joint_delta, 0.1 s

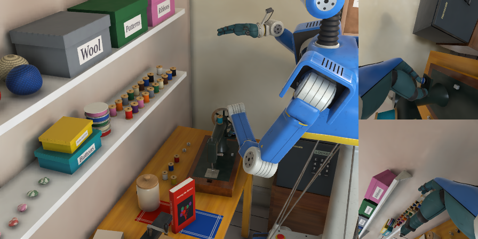R joints -15 52 37 144 89 -40 91, 418 -244 1279, 32 94 7, 94 -31 -12, 96, tips 15 -12 123, 21 106 124, 4 106 125. L joints 25 6 -58 94 35 -55 -54, 392 -199 815, 43 -18 -88, 34 94 -3, 13, tips 16 -26 125, 15 -65 126, 6 -44 74. Torso joints 664. Camera 141 1364 1761, 27 -83 -49, -96 -29 -3

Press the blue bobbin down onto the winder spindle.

R501501501499501499501500 L512496502507495472514502t500500500i501497501m500500500
